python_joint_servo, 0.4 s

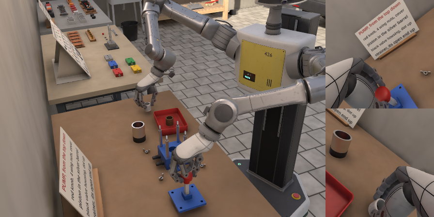R joints 116 82 -124 127 -120 59 -82, 520 -327 48, 0 0 -100, 93 -37 0, 24, tips 15 28 134, 25 63 135, 7 72 135, -12 63 131. L joints 98 58 -97 91 84 -43 39, 788 197 122, 0 0 -100, -93 37 0, 28, tips 15 -27 134, 25 -72 135, 7 -71 135, -11 -47 60. Torso joints 615. Camera 1304 718 785, -55 -66 -51, -75 66 -5
right.servo_j([2.033, 1.439, -2.171, 2.210, -2.092, 1.026, -1.433])
right.gripper.move(0.024)
right.move_thumb(0.015, 0.028, 0.134)
right.move_index(0.025, 0.063, 0.135)
right.move_middle(0.007, 0.072, 0.135)
right.move_ring(-0.012, 0.063, 0.131)
left.servo_j([1.704, 1.007, -1.688, 1.582, 1.460, -0.758, 0.679])
left.gripper.move(0.028)
left.move_thumb(0.015, -0.027, 0.134)
left.move_index(0.025, -0.072, 0.135)
left.move_middle(0.007, -0.071, 0.135)
left.move_ring(-0.011, -0.047, 0.060)
torso.move(0.615)

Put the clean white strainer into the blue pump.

right.servo_j([2.163, 1.431, -2.110, 2.158, -1.882, 1.101, -1.568])
right.gripper.move(0.009)
right.move_thumb(0.015, 0.039, 0.132)
right.move_index(0.024, 0.057, 0.133)
right.move_middle(0.007, 0.069, 0.134)
right.move_ring(-0.011, 0.061, 0.131)
left.servo_j([1.704, 1.006, -1.687, 1.580, 1.462, -0.758, 0.675])
left.gripper.move(0.013)
left.move_thumb(0.014, -0.061, 0.122)
left.move_index(0.023, -0.052, 0.129)
left.move_middle(0.006, -0.056, 0.129)
